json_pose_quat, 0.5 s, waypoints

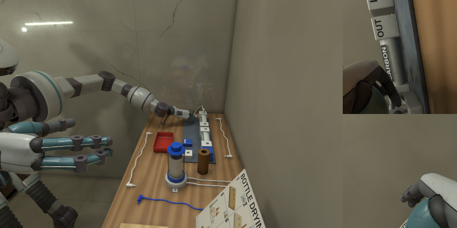R 686 -139 511, 32 93 -21, 95 -32 1, 119, tips 21 -14 152, 30 130 154, 6 130 155. L 607 922 49, 16 90 -40, -99 13 -9, 1, tips 24 -42 133, 28 -72 135, 9 -54 86. Base. Camera 984 -397 724, -33 84 -44, 93 37 -1
{"right": {"position": [0.686, -0.139, 0.511], "rotation": [0.364, -0.630, -0.454, -0.514], "gripper": 0.119, "thumb": [0.021, -0.014, 0.152], "index": [0.030, 0.130, 0.154], "middle": [0.006, 0.130, 0.155]}, "left": {"position": [0.607, 0.922, 0.049], "rotation": [0.437, -0.567, 0.614, 0.334], "gripper": 0.001, "thumb": [0.024, -0.042, 0.133], "index": [0.028, -0.072, 0.135], "middle": [0.009, -0.054, 0.086]}, "base": [0.000, 0.000, 0.000]}

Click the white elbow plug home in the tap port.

{"right": {"position": [0.686, -0.140, 0.511]}, "left": {"position": [0.591, 0.928, 0.082], "rotation": [0.434, -0.561, 0.618, 0.340], "gripper": 0.010, "thumb": [0.024, -0.037, 0.133], "index": [0.026, -0.080, 0.135], "middle": [0.009, -0.054, 0.093]}}
